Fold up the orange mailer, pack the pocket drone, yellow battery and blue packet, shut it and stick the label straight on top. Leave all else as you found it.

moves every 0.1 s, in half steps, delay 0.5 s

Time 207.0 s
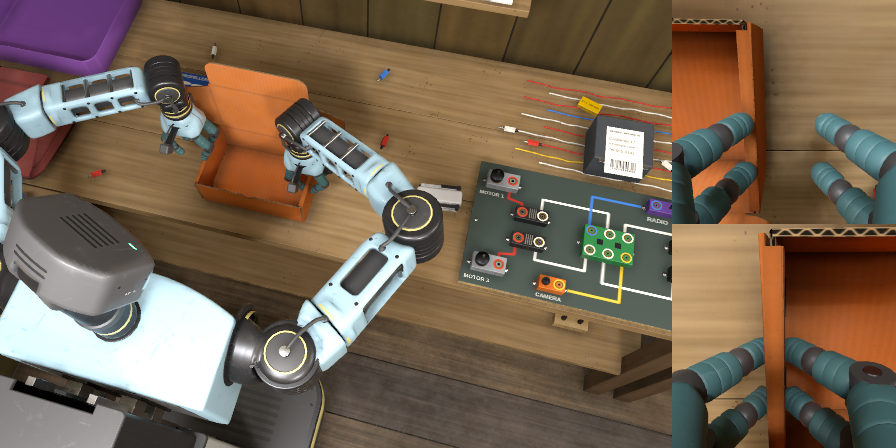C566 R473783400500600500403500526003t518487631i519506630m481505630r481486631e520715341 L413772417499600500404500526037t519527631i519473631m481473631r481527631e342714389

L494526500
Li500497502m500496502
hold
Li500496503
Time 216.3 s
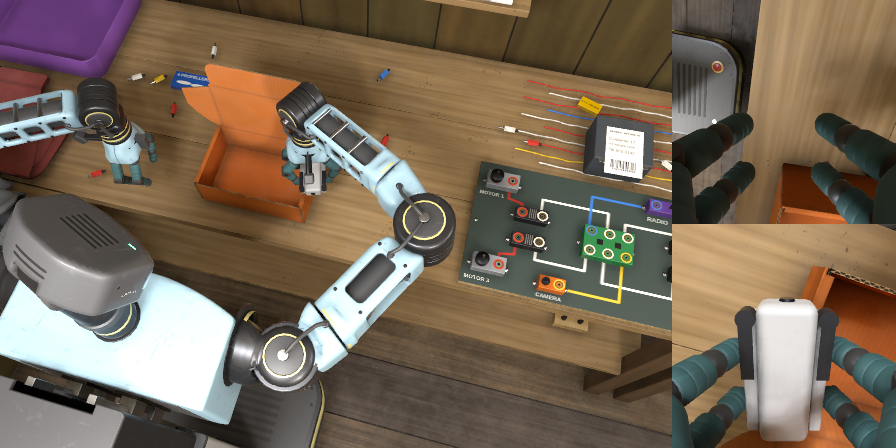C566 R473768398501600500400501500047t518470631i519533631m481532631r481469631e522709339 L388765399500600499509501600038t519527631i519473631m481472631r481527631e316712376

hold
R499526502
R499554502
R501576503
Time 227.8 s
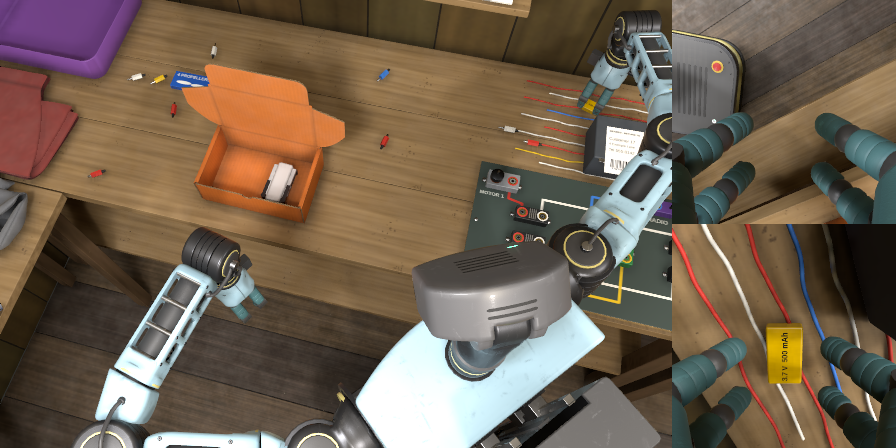C566 R635788452500600500442500418045t518469631i519531631m481531631r481469631e628719377 L444765330500600499429501570038t519527631i519473631m481472631r481527631e415712258

hold
hold
hold
hold
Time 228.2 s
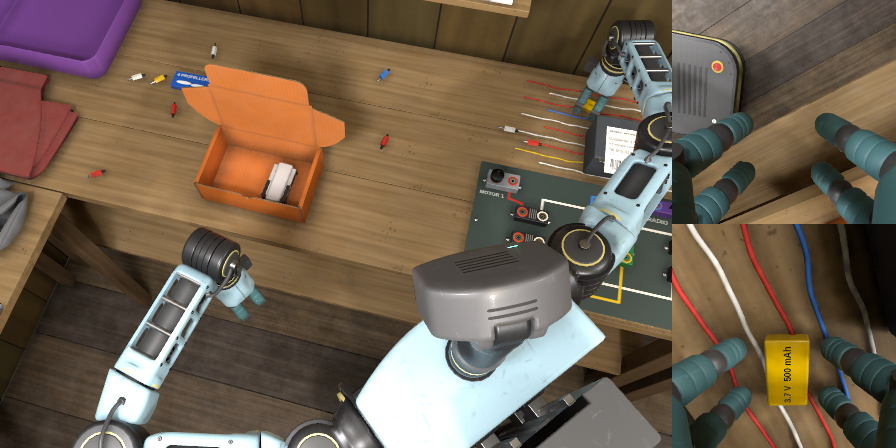C566 R635793452500600500442500418045t518469631i519531631m481531631r481469631e627719377 L444765330500600499429501570038t519527631i519473631m481472631r481527631e416712258

hold
R500496496
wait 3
R501498498t500505500i500495500m500495500r500505500 Lt500506500i500494500m500495500r500506500
Lt500513500i500487500m500488500r500513500
Rt500505500r500505500
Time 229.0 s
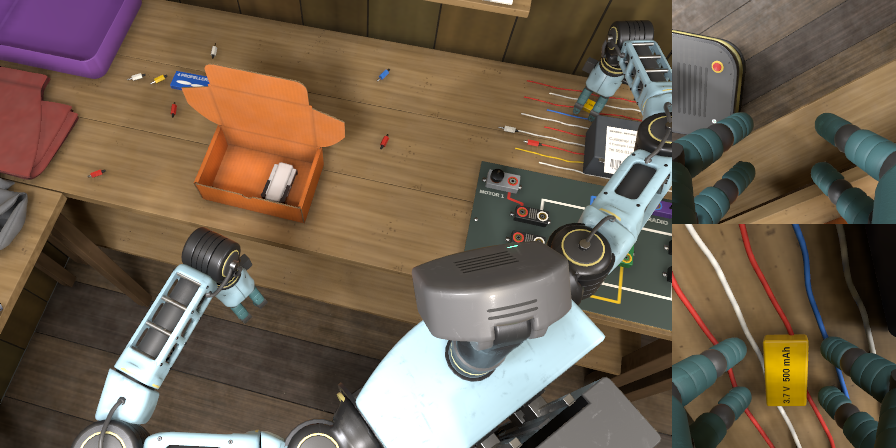C566 R635793452500600500442501418045t518469631i519531631m481531631r481469631e627719377 L444765330500600499429501570038t519527631i519473631m481472631r481527631e415712258

Rt500505500i500495500m500495500r500505500 Li500492500
Rt500504500r500505500
Rt500504500i500495500m500496500r500505500
Rt500504500i500496500m500496500r500505500
Rt500504500i500496500m500496500r500505500
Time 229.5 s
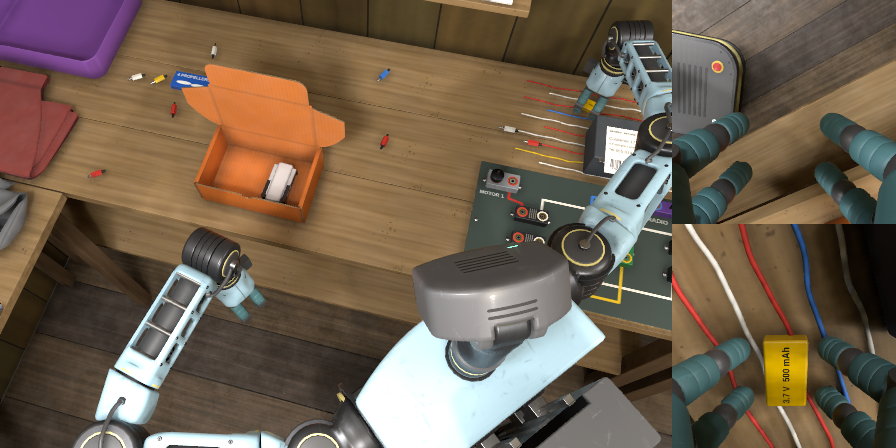C566 R635793452500600500442501418039t518472631i519528631m481528631r481472631e627719377 L444765330500600499429501570048t519533631i519468631m481468631r481532631e415712258

Rt500504500i500496500m500496500r500505500
Rt500502499i500497499m500497499r500503499
Rt500505498i500490497m500491497r500509497
Rt500509496i500484494m500484494r500515494
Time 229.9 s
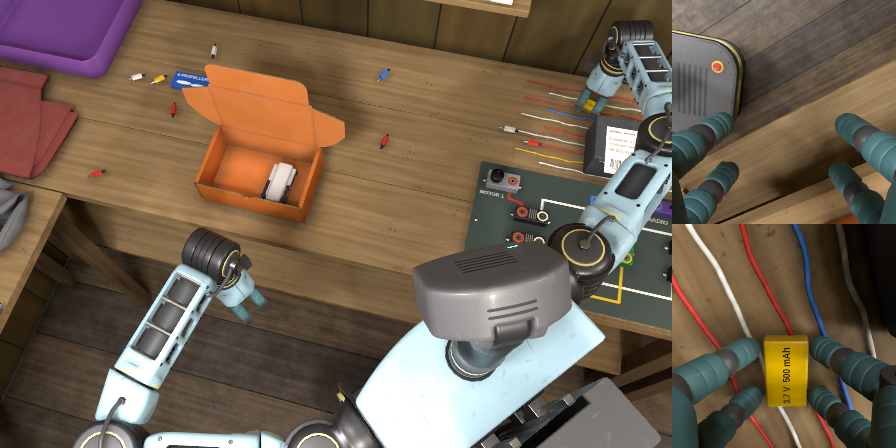C566 R635793452500600500442501418029t518478631i519523631m481524631r481478631e627719377 L444765330500600499429501570063t519540631i519461631m481461631r481539631e415712258

R499496497t500510497i500483494m500484494r500516494 L503500493
R499484497i500484494 L516500470
R499464497m500485495 L530500443
R500422496500502500500 L542500424
R495386492500504500500 L545500421502498501500
R473372477500506500500 L534500440
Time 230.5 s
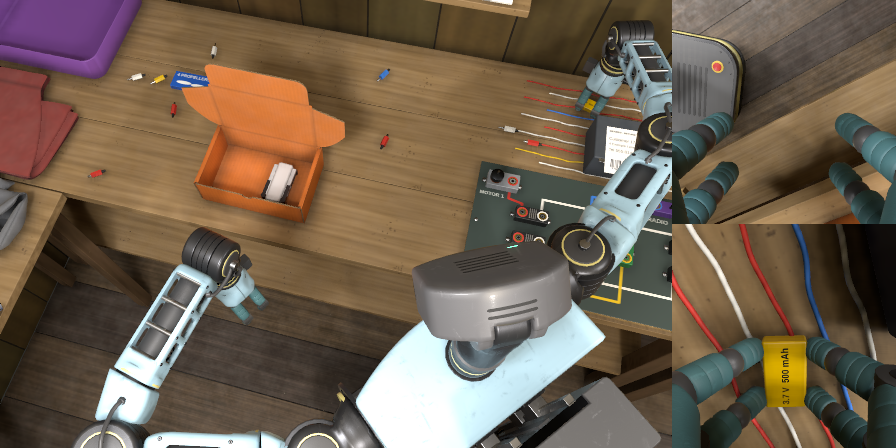C566 R635793452500600500442501418023t518481630i519520631m481521630r481482631e627719377 L444765330500600499429501570063t519540631i519461631m481461631r481539631e415712258

R448384456500506500500
R419420432500506500500
R397454416500506500500
R383478403
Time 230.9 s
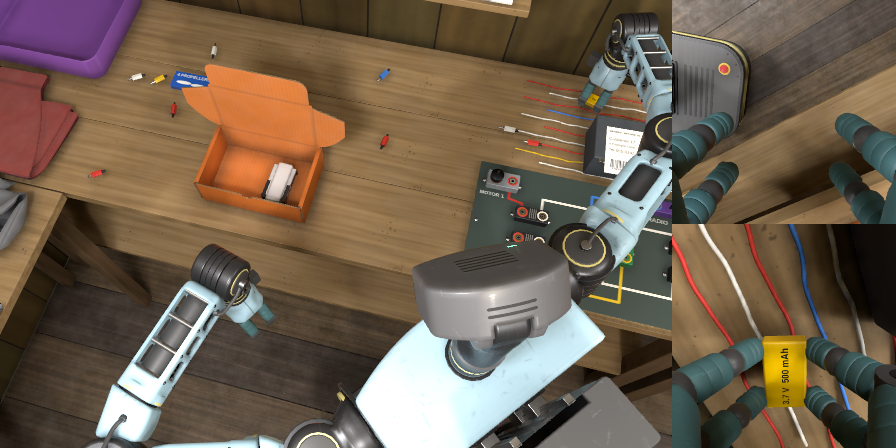C566 R635785452500600500442500419023t518481630i519520631m481521630r481482631e628718376 L449765321500600500429500570063t519540631i519461631m481461631r481539631e416713253

R376488399499506502500
R375494396e519506467
R373494395497506503500e510506478
R372496397e504506491
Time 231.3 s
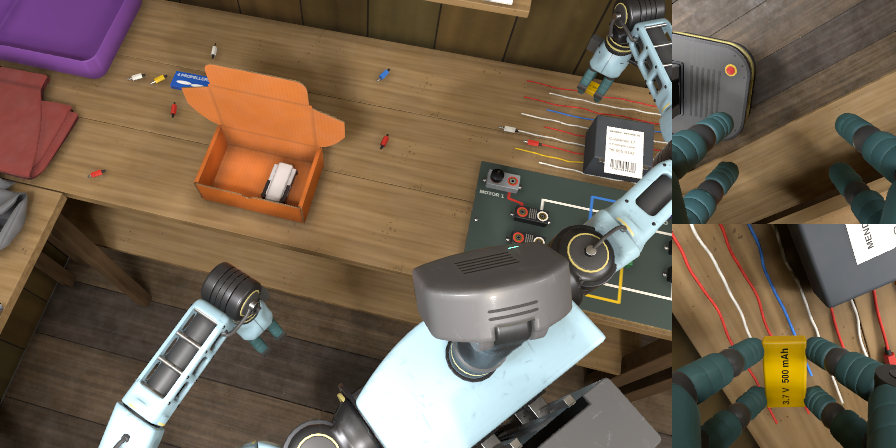C566 R626768445501600501439501421023t518481630i519520631m481521630r481482631e634716369 L452765316500600500428499570063t519540631i519461631m481461631r481539631e416713248

R371494401497504503500e494502504
R367496406497504503500e485498522
R362496413497506501500e475494542
R359498420497506501500
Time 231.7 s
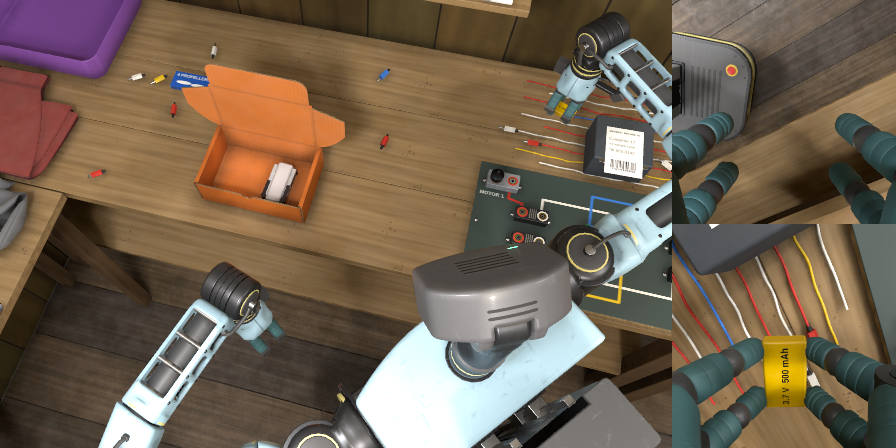C566 R606766429501600502437502423023t518481630i519520631m481521630r481482631e640716361 L452765316500600500428500570063t519540631i519461631m481461631r481539631e416713248

R357498426
R356498429497504503500
R352498432499504504500
R352498432499506504500e400486586
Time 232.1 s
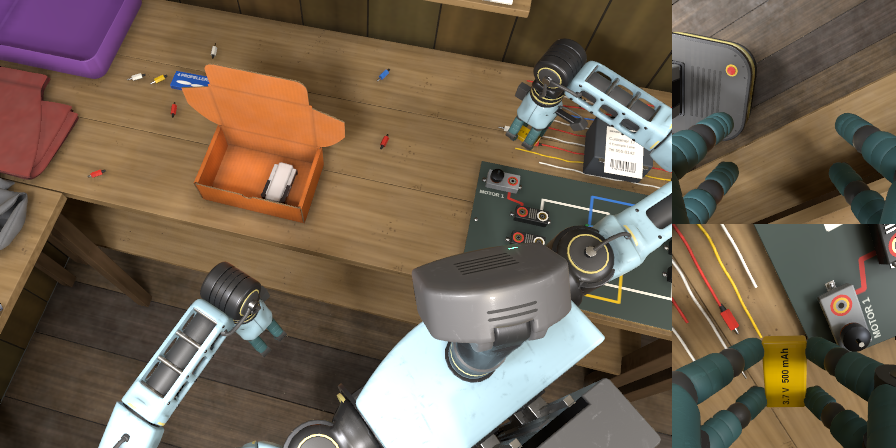C566 R584765414501600501435502424023t518481630i519520631m481521630r481482631e640717360 L452765316500600500428500570063t519540631i519461631m481461631r481539631e416713248

R352500432499506502500e388482585
R352498432499506502500e371478579
R362498436
R400498453
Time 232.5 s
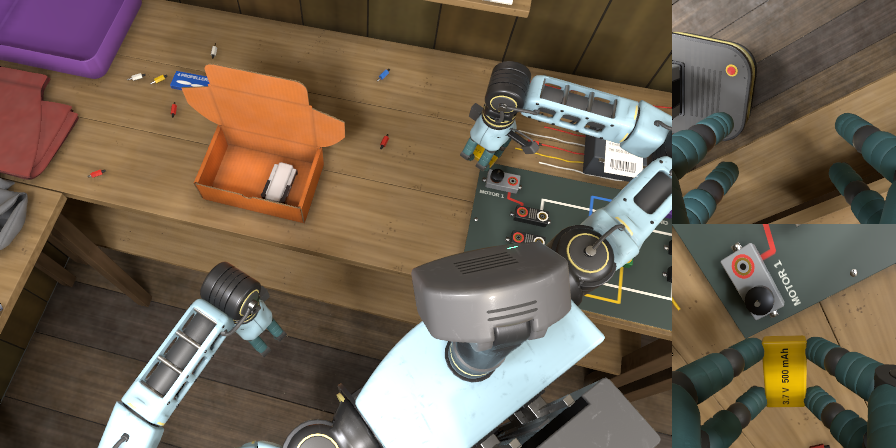C566 R558765401501600501432501427023t518481630i519520631m481521630r481482631e629715375 L452765316500600500428500570063t519540631i519461631m481461631r481539631e416713248

R445500470
hold
hold
R501500498
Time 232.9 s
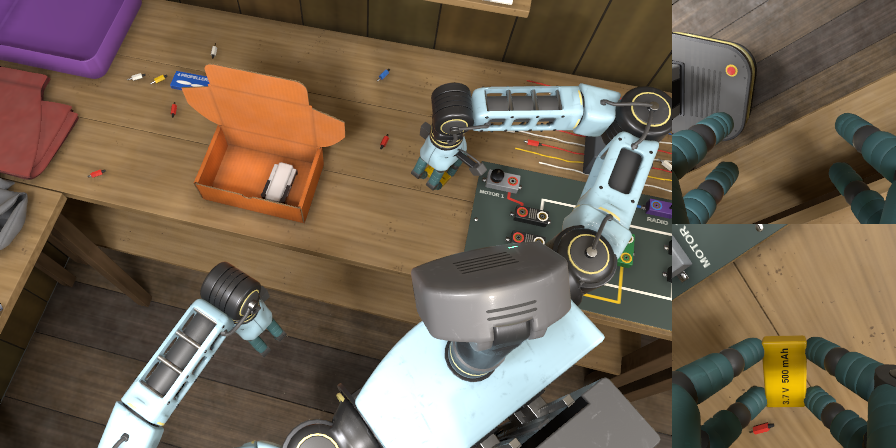C566 R534765391501600501430502429023t518481630i519520631m481521630r481482631e609712389 L452765316500600500428500570063t519540631i519461631m481461631r481539631e416713248

hold
hold
L501500498
R503500499
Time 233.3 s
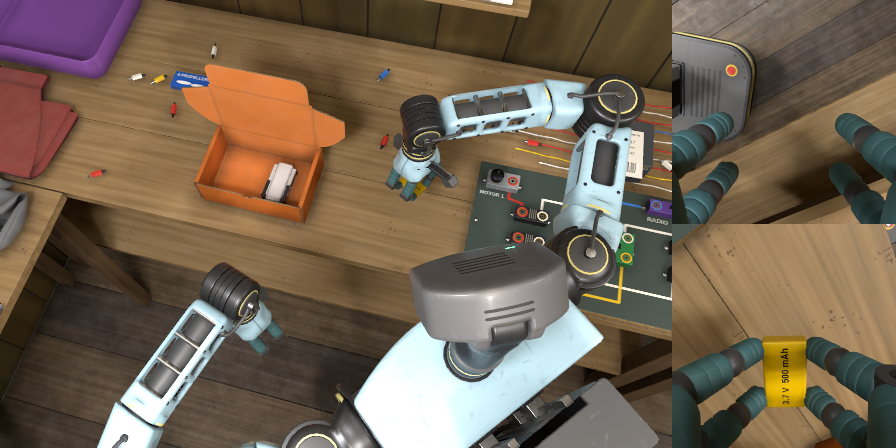C566 R527765387501600501430501429023t518481630i519520631m481521630r481482631e603711391 L451765316500600500428500570063t519540631i519461631m481461631r481539631e416713248

R503500499500502500500
hold
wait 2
B501502499
B504509493
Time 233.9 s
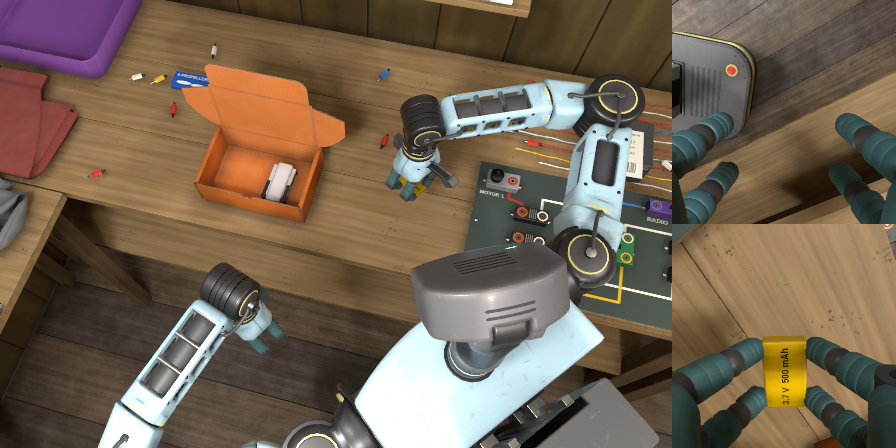C566 R527765387500600501430501429023t518481630i519520631m481521630r481482631e603712391 L452765316500600500428500570063t519540631i519461631m481461631r481539631e416713248

B508519485
B512530476
B516539469
B520547463
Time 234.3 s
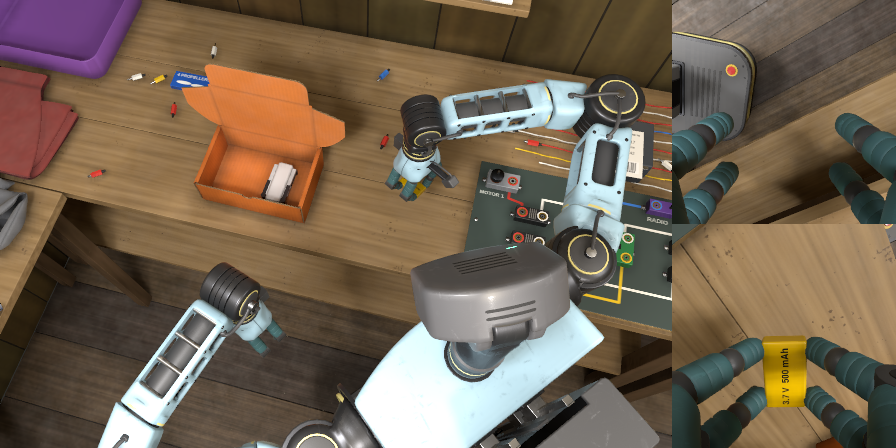C566 R527765388500600501429501430023t518481630i519520631m481521630r481482631e603712391 L452765316500600500428500570063t519540631i519461631m481461631r481539631e416713248

B523553459
B525557455
B527560452
R501500498 B527561451
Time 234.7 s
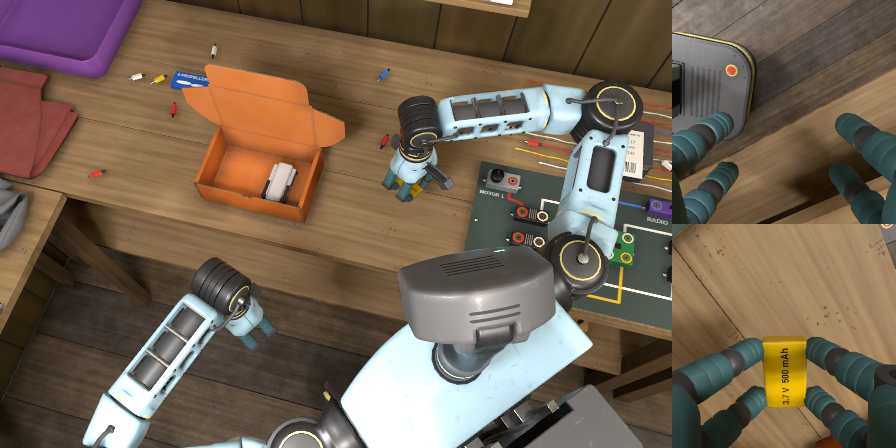C566 R524765387500600500426500433023t518481630i519520631m481521630r481482631e600712387 L446765318499600500431500573063t519540631i519461631m481461631r481539631e407713251

B526560452
B525557455
B523553458
B521547463
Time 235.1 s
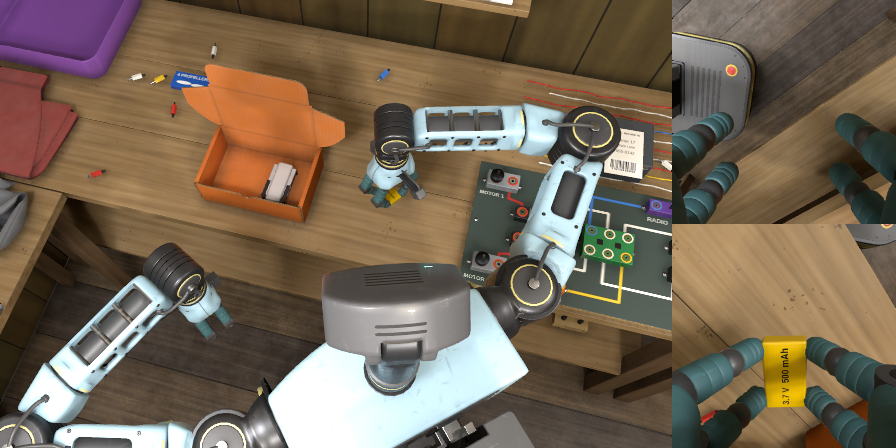C566 R513765383500600501418500442023t518481630i519520631m481521630r481482631e589712375 L427765325500600500440500580063t519540631i519461631m481461631r481539631e381713264

B517539468
B513531476
B508521483
B504511491
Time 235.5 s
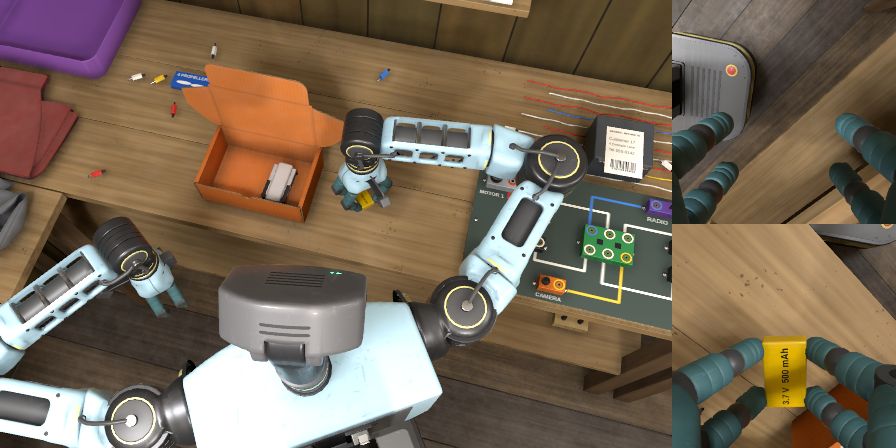C566 R500765382501600501411501454023t518481630i519520631m481521630r481482631e574712362 L406765336500600500453500588063t519540631i519461631m481461631r481539631e353713282

B502504494
B505504487
B509508474
B514513460
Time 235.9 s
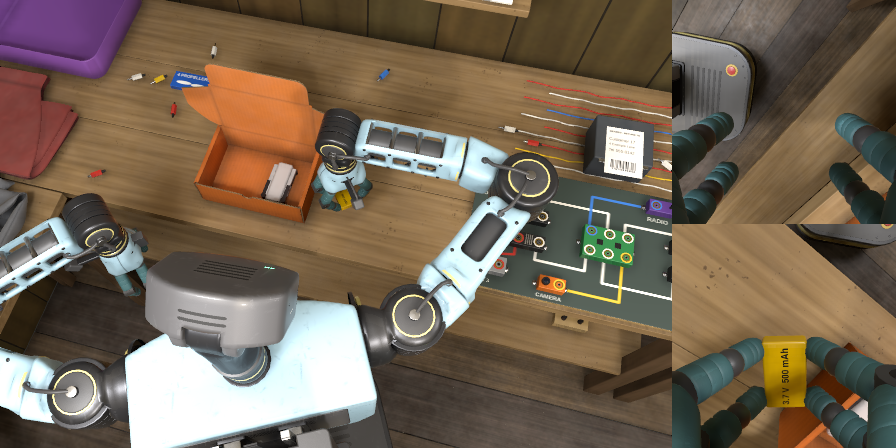C566 R491765382501600500407501463023t518481630i519520631m481521630r481482631e564712355 L394765346500600500462500592063t519540631i519461631m481461631r481539631e335713297

B518517449
B522521440
B524523433
B526523427
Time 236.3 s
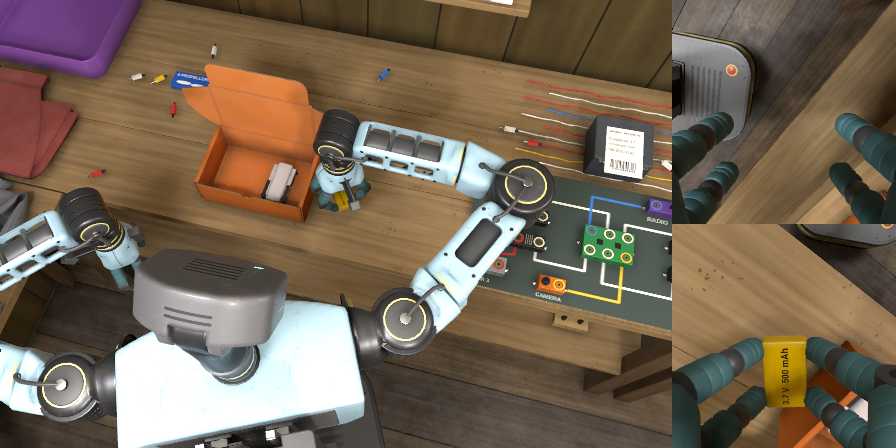C566 R493765381500600501405500467023t518481630i519520631m481521630r481482631e563712351 L394764349500600501466499594063t519540631i519461631m481461631r481539631e332713306

B527524424
B527524424
B526523427
B524521433
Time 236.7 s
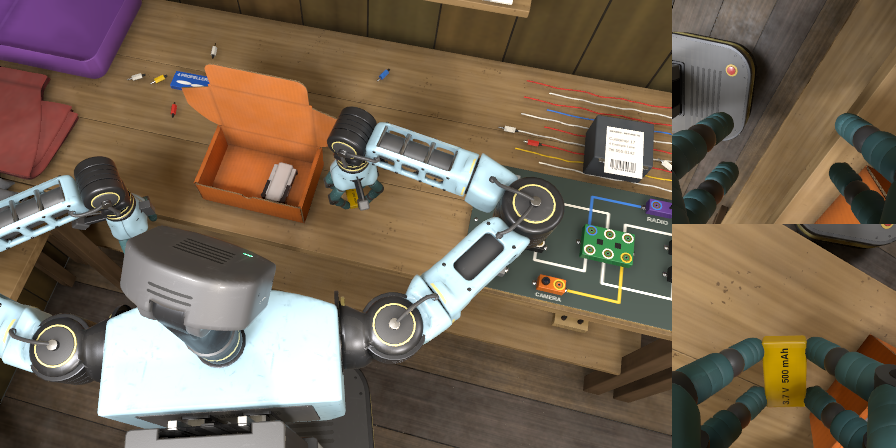C566 R499765382500600500402501480023t518481630i519520631m481521630r481482631e564712343 L396765364500600500478500598063t519540631i519461631m481461631r481539631e329713327

B521520440
B518517449
B514513460
B509509473
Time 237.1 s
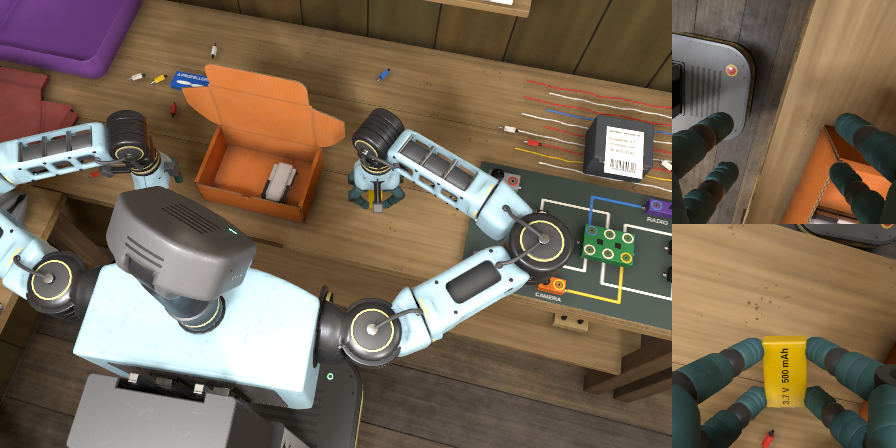C566 R509765381501600500400501503023t518481630i519520631m481521630r481482631e565712328 L405765386500600500501500600063t519540631i519461631m481461631r481539631e332713365

B504504486
hold
hold
hold
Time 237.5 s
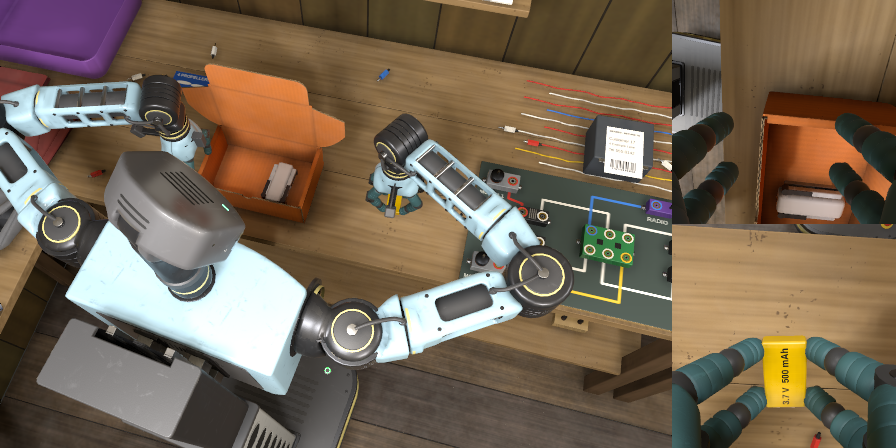C566 R518765378501600500402501521023t518481630i519520631m481521630r481482631e563712316 L417765402500600500519500598063t519540631i519461631m481461631r481539631e341713395

hold
L492500503
L452500520
L405498541
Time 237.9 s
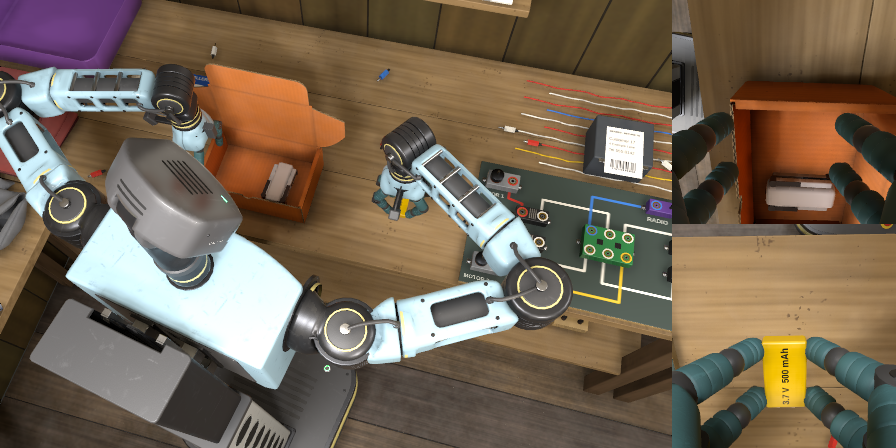C566 R521765377501600500404501526023t518481630i519520631m481521630r481482631e562712312 L421765406500600500524500597063t519540631i519461631m481461631r481539631e344713402

L368498559
L358498569
L375500591
L405500613
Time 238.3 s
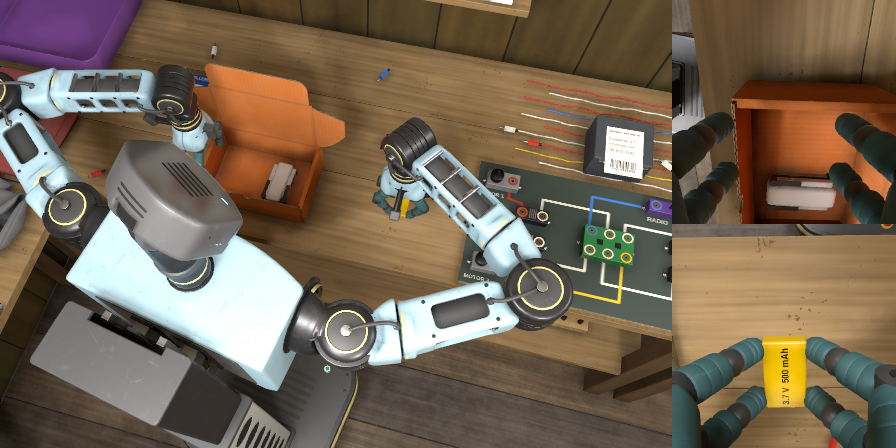C566 R521765377501600500404501526023t518481630i519520631m481521630r481482631e562712312 L420765406500600500524500597063t519540631i519461631m481461631r481539631e344713402

L455500635
L500500646
L534500652e580492597
L549502652e595492603
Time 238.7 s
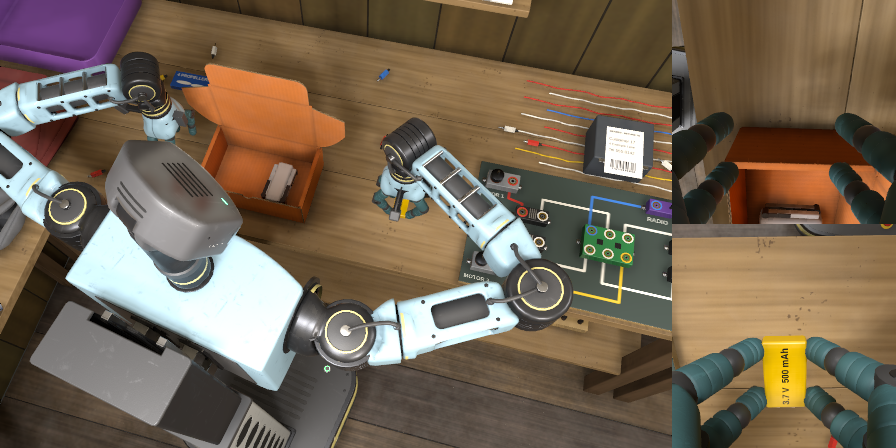C566 R520765377501600500404501526023t518481630i519520631m481521630r481482631e562712312 L400765416501600500524500597063t519540631i519461631m481461631r481539631e329716385

L545516650504502501500e598494591
L532538645e598504579
L508566636e591512563
L489586618
